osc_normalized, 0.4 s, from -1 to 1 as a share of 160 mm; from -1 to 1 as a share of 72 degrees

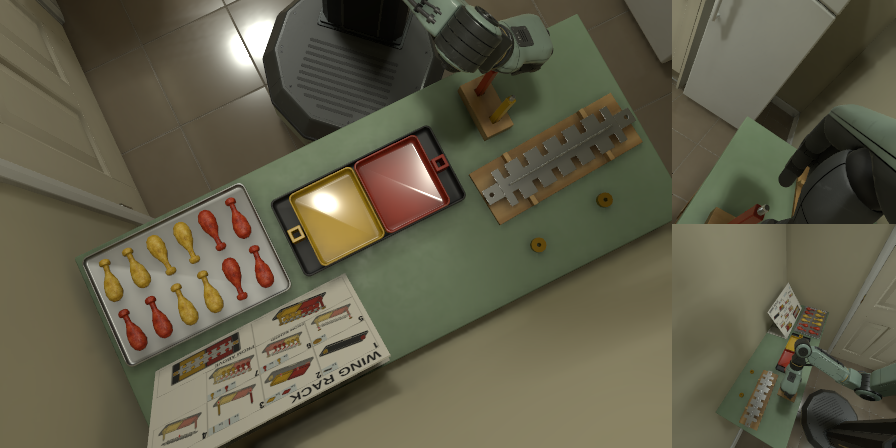R 253 337 1037, 0 0 -100, -64 76 0, 22, tips 20 27 149, 20 85 150, 8 52 90, -14 48 80. Base. Camera 720 199 2028, -11 -5 -99, -31 95 -1

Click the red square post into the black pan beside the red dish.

[-0.003, 0.000, -0.262, 0.000, 0.000, 0.000, 0.80, 0.000, 0.028, 0.001, 0.001, -0.016, 0.001, 0.000, 0.000, 0.000, 0.000, 0.000, 0.000, 0.000, 0.000, 0.000]
